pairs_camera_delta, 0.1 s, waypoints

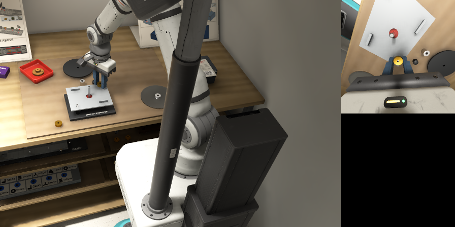R -270 -117 1358, -13 70 70, -84 -45 29, 25. Base. Camera 981, 13 -70 -70

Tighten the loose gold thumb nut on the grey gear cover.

position x=+0 y=+0 z=+0 rotation rx=-3.6 ry=+19.5 rz=+19.5 grip=-24 | base forward=+1 left=+0 turn_left=+0.0
